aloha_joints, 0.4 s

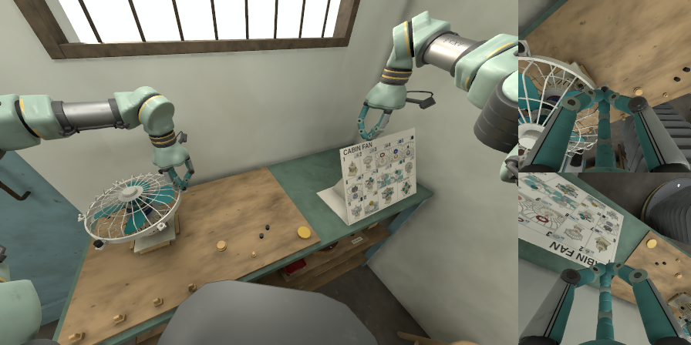R joints 116 19 -117 38 -103 122 33, 640 -263 335, 0 0 -100, -50 86 0, 0, tips 0 -6 146, 7 5 147, -6 5 147. L joints 118 53 -116 105 -106 100 -43, 476 311 211, 0 0 -100, 52 -86 0, 0, tips 0 7 147, 8 -5 147, -7 -5 148. Torso joints 348. Base. Camera 111 12 593, 76 10 -64, 13 -99 0
[2.059, 0.927, -2.020, 1.825, -1.849, 1.748, -0.749, 0.00, 0.000, 0.007, 0.147, 0.008, -0.005, 0.147, -0.007, -0.005, 0.148, 2.029, 0.328, -2.048, 0.658, -1.805, 2.138, 0.569, 0.00, 0.000, -0.006, 0.146, 0.007, 0.005, 0.147, -0.006, 0.005, 0.147, 0.348, 0.000, 0.000, 0.000]

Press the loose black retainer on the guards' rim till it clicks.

[2.030, 0.926, -2.022, 1.820, -1.856, 1.723, -0.741, 0.14, 0.000, -0.016, 0.132, -0.019, 0.011, 0.125, 0.020, 0.012, 0.124, 2.022, 0.317, -2.053, 0.634, -1.806, 2.143, 0.554, 0.00, 0.000, -0.002, 0.144, 0.001, 0.002, 0.145, -0.002, 0.003, 0.145, 0.348, 0.000, 0.000, 0.000]
